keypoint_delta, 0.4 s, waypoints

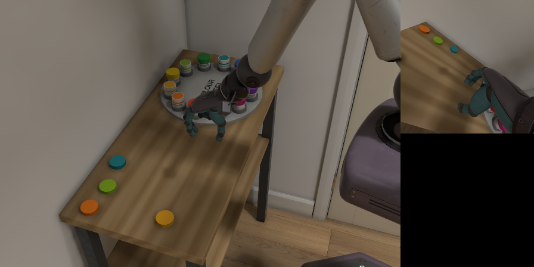R -16 759 854, 0 100 0, -91 0 42, 53, tips 15 13 124, 23 80 126, 7 81 125, -10 40 66, -22 39 60. Base. Camera 848, -3 66 75, 100 4 0

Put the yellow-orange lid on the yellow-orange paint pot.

R428503357498501507502501495t500500500i500500500m500500500r500500500l500500500
